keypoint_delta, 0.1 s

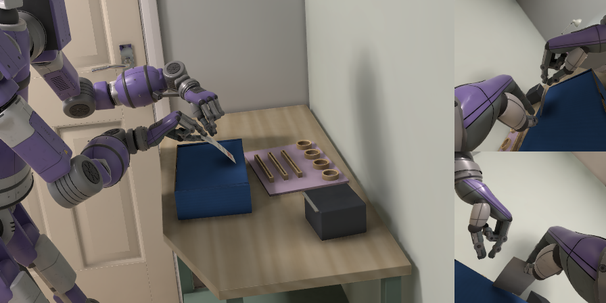R -126 655 1679, 87 50 5, 50 -87 3, 0, tips 16 43 124, 17 53 125, 6 45 63, -10 43 55. L -100 675 1765, 31 85 -41, -46 52 72, 0, tips 15 -38 124, 16 -56 125, 6 -44 74, -10 -40 66. Base. Camera 815, -3 39 92, 100 9 0

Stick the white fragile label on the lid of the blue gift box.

R488517498500500503500500504t503511496i502486494r500500500 L500503489497502503501497496t500500500i500499500m500500500r500500500 B500500500
